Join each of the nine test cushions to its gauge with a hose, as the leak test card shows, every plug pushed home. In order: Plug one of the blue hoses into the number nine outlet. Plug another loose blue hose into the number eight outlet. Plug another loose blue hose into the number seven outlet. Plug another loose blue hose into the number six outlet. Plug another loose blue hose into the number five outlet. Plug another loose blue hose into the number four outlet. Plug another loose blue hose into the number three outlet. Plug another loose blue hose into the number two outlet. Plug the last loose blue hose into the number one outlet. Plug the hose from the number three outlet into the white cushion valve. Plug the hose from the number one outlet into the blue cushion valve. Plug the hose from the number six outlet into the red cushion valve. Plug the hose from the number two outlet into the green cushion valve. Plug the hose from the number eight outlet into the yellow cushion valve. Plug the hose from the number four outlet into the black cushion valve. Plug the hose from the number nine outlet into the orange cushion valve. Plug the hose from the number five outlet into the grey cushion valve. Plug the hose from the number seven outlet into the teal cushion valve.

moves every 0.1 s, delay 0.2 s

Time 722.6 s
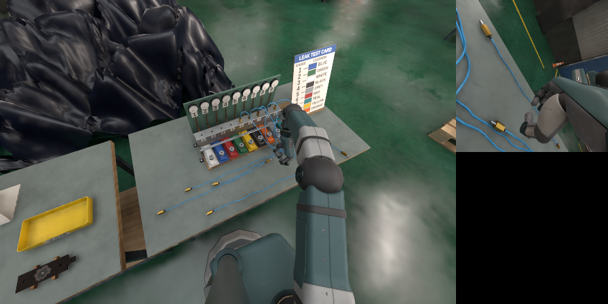C560 R560669337461592493536509407009t518530607i518564608m506543574e554588282 E570560

B429499513
B428499511
B429500510
B431500510
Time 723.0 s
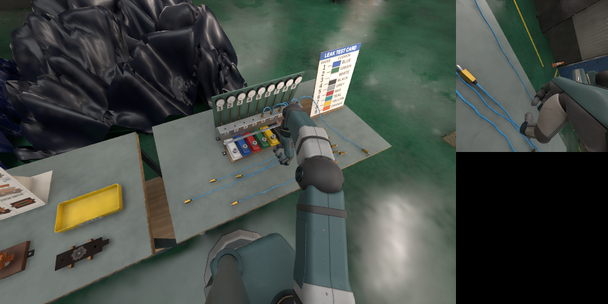C560 R560669337461592493536509407009t518530607i518564608m506543574e554588282 E570560

B436499511
B441499511
B448500507
B456500505
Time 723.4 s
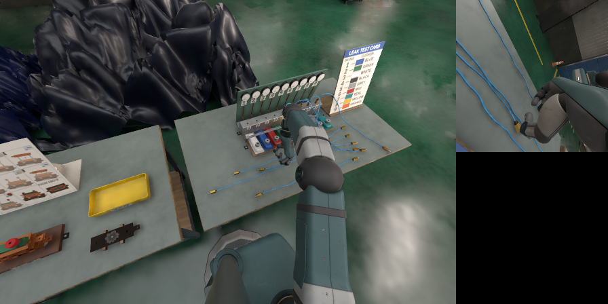C560 R560669337461592493536509407009t518530607i518564608m506543574e555588282 E570560

B465500506
B475500505
B486500502
hold
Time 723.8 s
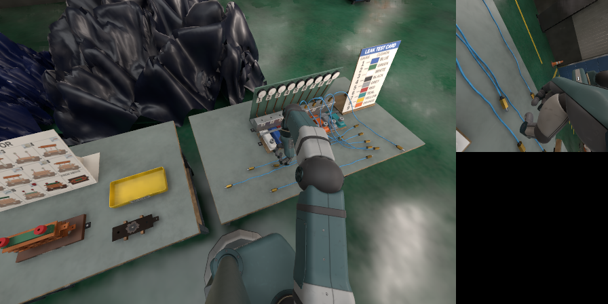C560 R561669337461592493536509407009t518530607i518564608m506543574e555588282 E570560

hold
hold
hold
hold
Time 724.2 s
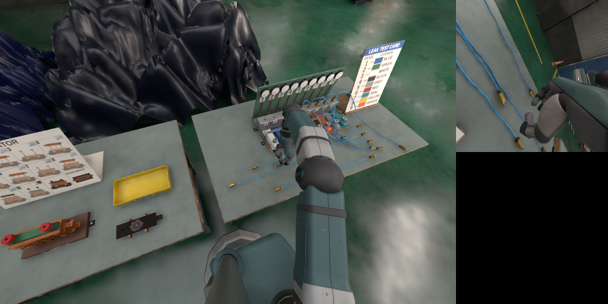C560 R560669337461592493536509407009t518530607i518564608m506543574e554588282 E570560

hold
R506511501500501500500 B500500500
R512522501500502500500
R516528502500503500500
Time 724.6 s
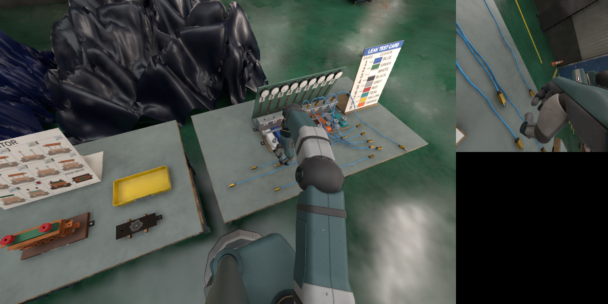C560 R561670337461592494536509407009t518530607i518564608m506543574e555589283 E570560

R515527502500503500500
R514527502500503500500
R512526501
R507522501
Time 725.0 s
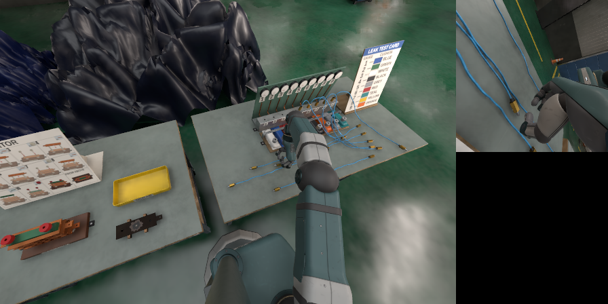C560 R568683338460592495531508405009t518530607i518564608m506543574e559600284 E570560

R503516501
R500509504
R499504507
R499504503
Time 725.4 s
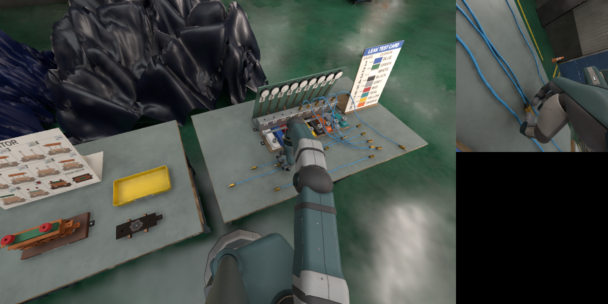C560 R569689339460592495531508405009t518530607i518564608m506543574e560608285 E570560

R500507498
R501510497
R501512498
R501512499t500505500i500496501
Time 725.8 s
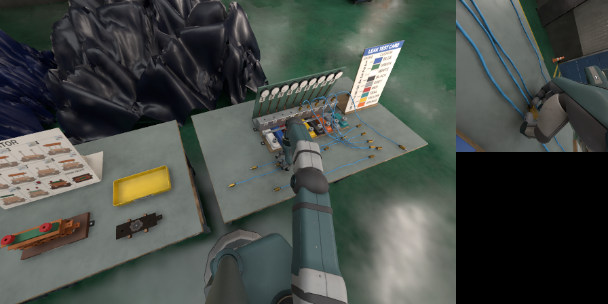C560 R569691340460592495531509405009t518530606i518563607m506543574e560611285 E570560

Rt500500501i500497502
R501511500t501500500
Rt501499500i500497502
hold
hold
